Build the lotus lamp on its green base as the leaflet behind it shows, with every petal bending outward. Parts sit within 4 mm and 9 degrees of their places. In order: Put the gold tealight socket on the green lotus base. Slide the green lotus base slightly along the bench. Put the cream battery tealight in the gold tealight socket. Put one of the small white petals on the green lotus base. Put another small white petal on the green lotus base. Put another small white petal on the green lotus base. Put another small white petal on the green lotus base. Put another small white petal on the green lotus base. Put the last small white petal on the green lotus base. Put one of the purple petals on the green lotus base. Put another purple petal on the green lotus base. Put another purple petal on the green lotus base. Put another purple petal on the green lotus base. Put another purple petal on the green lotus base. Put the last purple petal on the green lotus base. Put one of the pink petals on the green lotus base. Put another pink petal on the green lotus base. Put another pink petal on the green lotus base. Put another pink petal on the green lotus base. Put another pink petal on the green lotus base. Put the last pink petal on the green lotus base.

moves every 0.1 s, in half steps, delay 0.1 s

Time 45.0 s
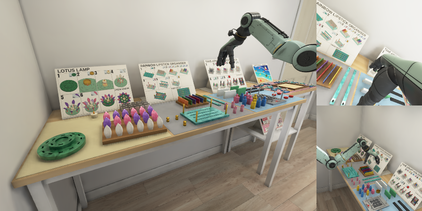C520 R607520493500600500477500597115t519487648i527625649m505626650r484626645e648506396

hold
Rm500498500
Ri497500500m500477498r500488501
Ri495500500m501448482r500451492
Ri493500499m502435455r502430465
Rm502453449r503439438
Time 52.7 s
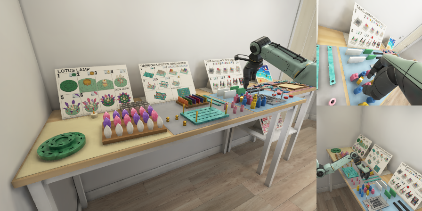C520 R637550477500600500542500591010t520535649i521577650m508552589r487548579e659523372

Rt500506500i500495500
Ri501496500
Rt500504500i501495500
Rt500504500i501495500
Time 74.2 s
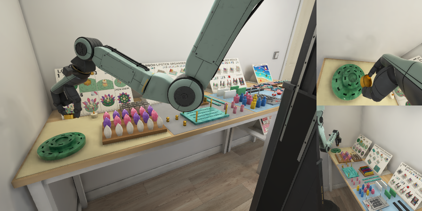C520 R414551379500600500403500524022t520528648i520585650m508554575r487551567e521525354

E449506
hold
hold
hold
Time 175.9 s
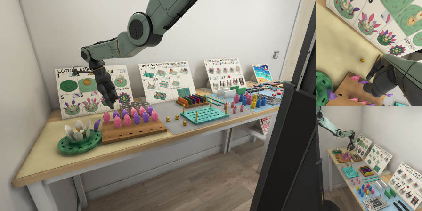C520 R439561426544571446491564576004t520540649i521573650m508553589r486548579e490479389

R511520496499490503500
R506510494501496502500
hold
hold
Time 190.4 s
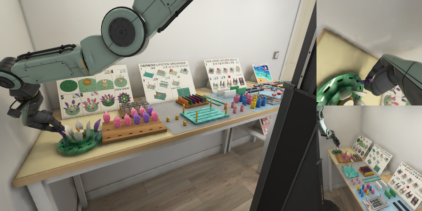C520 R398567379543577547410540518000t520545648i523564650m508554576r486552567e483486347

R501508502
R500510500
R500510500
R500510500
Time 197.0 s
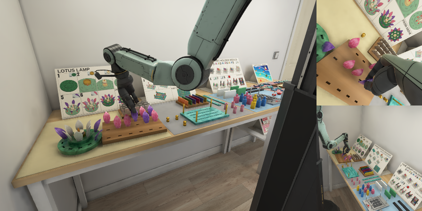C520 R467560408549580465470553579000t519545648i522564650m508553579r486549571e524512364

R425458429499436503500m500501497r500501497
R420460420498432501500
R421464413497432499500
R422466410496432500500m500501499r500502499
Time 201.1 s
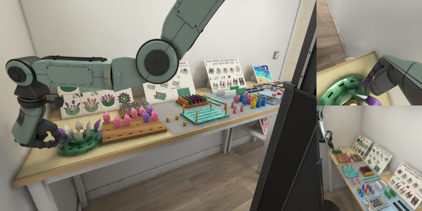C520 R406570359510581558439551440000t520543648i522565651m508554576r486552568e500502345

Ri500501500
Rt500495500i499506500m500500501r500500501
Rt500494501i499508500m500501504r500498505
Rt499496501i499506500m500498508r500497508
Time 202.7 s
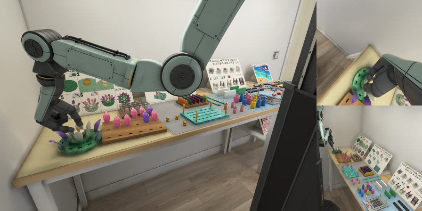C520 R431554365539583540414548486004t520540649i521573650m508552589r486549579e517511347

R574496603502578492500
R575502605501578493500
R574506608500576496500
R574512608500576496500
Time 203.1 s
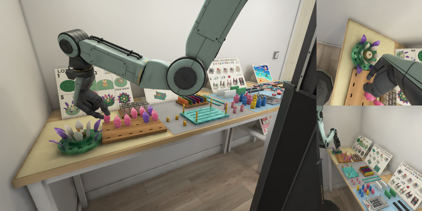C520 R449553386558581509422552536004t520540649i521573650m508552589r486549579e521512355

R576516607499574494500
R579522603500572496500
R579524598501572497500
R574526585501562497500
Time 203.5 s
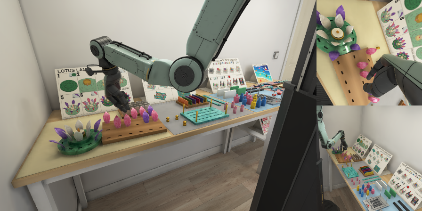C520 R466557407555579474455554571004t520540649i521573650m508552589r486549579e525512364

R560526565502548499500
R547526540504534498500
R533526519504520498500
R519520506502510499500
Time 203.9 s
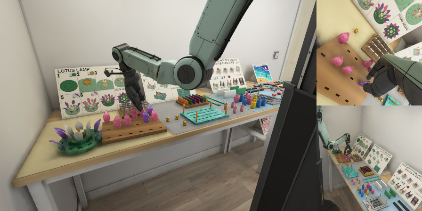C520 R478563419544579457481555582004t520540649i521573650m508552589r486549579e529513367

R508510502
hold
R500500500
hold
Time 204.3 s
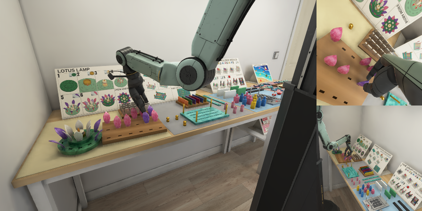C520 R480565419543579456484554582004t520540649i521573650m508552589r486549579e530513367

R503504496
R509514491
R512522489
R514524488
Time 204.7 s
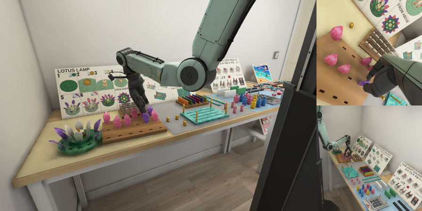C520 R481567418543579457484554582004t520540649i521573650m508552589r486549579e532514365

R510518490t500503500i501496500
R504508495t500505500i501494500
Ri501494500
Rt500505500i501494500
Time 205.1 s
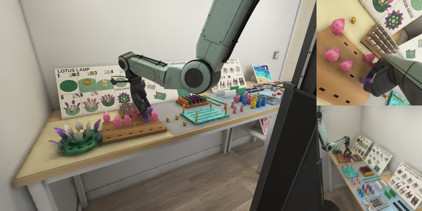C520 R483570416543579457484554582000t520543649i522569651m508552589r486549579e533515364

Rt500504500i501494500
Rt500501500i500496500
Rt500504499i500495498
Rt501508497i501492497m500500497r500500497
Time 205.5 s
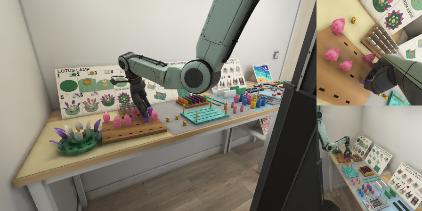C520 R483570416543579457484554582000t520544649i522565651m508552589r486549579e533515364

Rt501512496i501491496m500500496
Ri501494497r500500496
R500492500t501512496i501495497m500500496r500500497
R500478500i501495497m500500496r500500497
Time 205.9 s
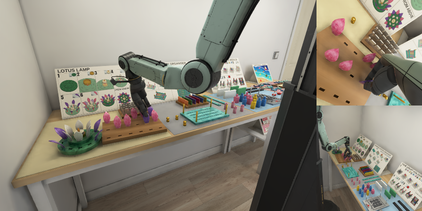C520 R483570416543579457484554582000t519543649i522562650m508552585r487549576e533515364

R495466496500494500500i501495497m500500496r500500497
R488458486500480500500i501495497m500500496r500501497
R476460472500460500500
R463466457501440502500t502512496i501496497m500500496r500501497
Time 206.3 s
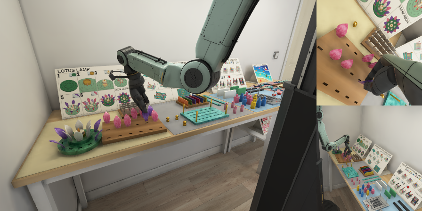C520 R481562414547580462474554580000t519543649i522561650m508553580r486550572e533515362

R454470445501426502500
R453474439500420500500t502513496i501494497m500501497r500501497
R454476436498418501500
R454480436498418501500t501509498i501490497r500501498
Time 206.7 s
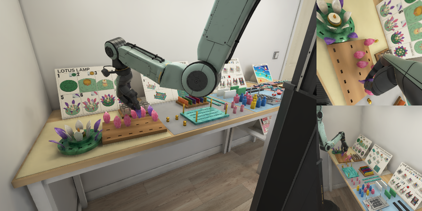C520 R471555403560580495434553553000t520546648i522566650m508553577r486551569e533516356

R455482438497418499500
R458484439497420499500
R459486438497420499500
R461490437497418499500
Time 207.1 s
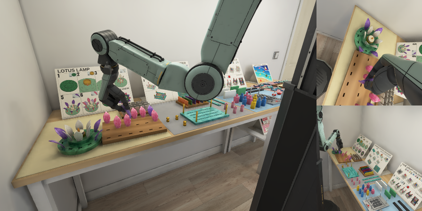C520 R461551391552580532416553503000t519546648i522565650m508554576r486551567e533516351

R459492438498418501500
R460494440498420501500
R462498443497420499500
R460504444499418498500
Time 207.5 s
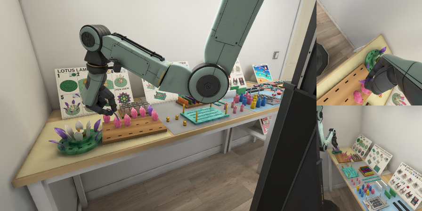C520 R451549378523579556431554452000t519546648i522565650m508554576r486551567e534517348

R461510446498418501500
R462514448498420501500
R462522450498420501500
R457532455496418500500
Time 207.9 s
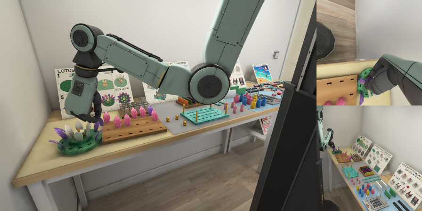C520 R440552366485579559473555421000t519546648i522565650m508554576r486551567e532516347

R458536461496426500500
R465538469496438502500
R475538479498454501500
R484532488498474501500
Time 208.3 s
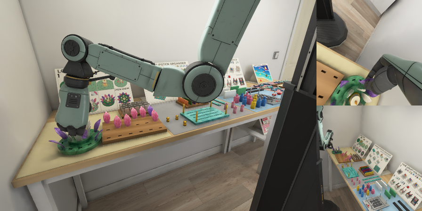C520 R431560357458580543517553417000t519546648i522565650m508554576r486551567e528515347

R493522495498488501500
hold
hold
hold
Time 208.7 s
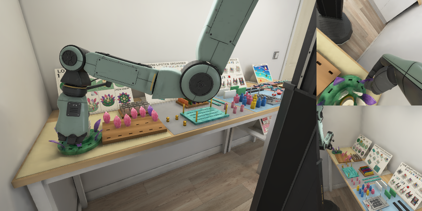C520 R429564356454580538524553418000t519546648i522565650m508554576r486551567e528515347

hold
R500502500
R499504503
R497506504501500502500
R497506504
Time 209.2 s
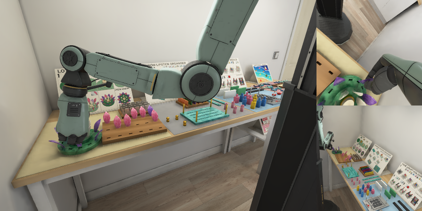C520 R429565357454580538524553418000t519546648i522565650m508554576r486551567e528515347

R500506504499500503500
R500506504
R499506503501500502500
R498508501
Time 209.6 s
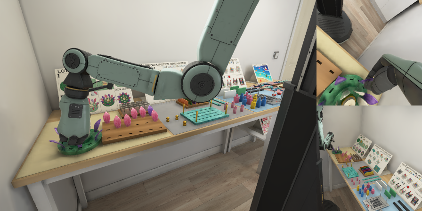C520 R428566357452579538523553418000t519546648i522565650m508554576r486551567e529515348

R500510500
R500510500
R500510500
R500510500
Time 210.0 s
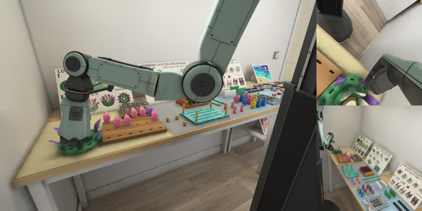C520 R428568358452579539523554419000t519546648i522565650m508554576r486551567e529515348

R501508502
hold
R500500500
hold
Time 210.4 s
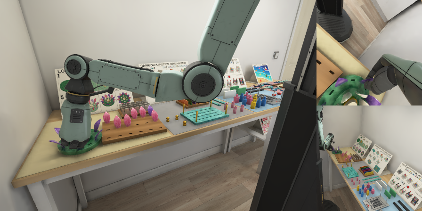C520 R428570358452579539523554419000t519546648i522565650m508554576r486551567e529515348

hold
Rt501504498i501495498
Rt501500500i500499500
Rt500499500i500501500
Ri500501500
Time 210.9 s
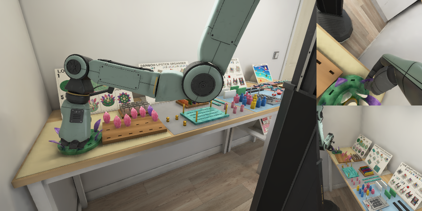C520 R428569358452579539523554419000t519545648i522566651m508554576r486551567e529515348

Rt500499500i500501500
Ri500501500
Rt500495500i499505500m500500501r500500501
Rt500495500i499506499m500498504r500498506
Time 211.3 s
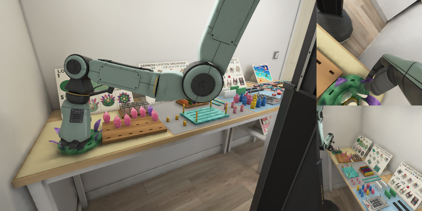C520 R428569358452579539523554419000t519544649i522568651m508554576r486551567e529515348

Rm500499509r500497508
Rt500499500m500500506r500497508
R504496495i500501500m500500504r500499506
R511488487m500500503r500500504
